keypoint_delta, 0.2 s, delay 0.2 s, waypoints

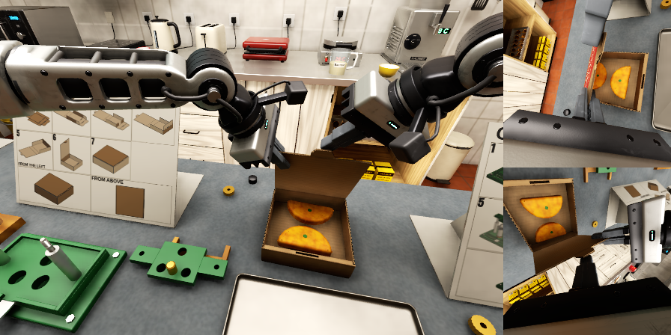R 131 204 332, -48 75 45, -85 -53 -2, 0. L 60 258 357, 54 80 26, -20 42 -89, 2. Base. Camera 427, 0 61 79, 100 0 0

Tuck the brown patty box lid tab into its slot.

R492517471499501501499500501 L501500501500500504498504496 B500500500
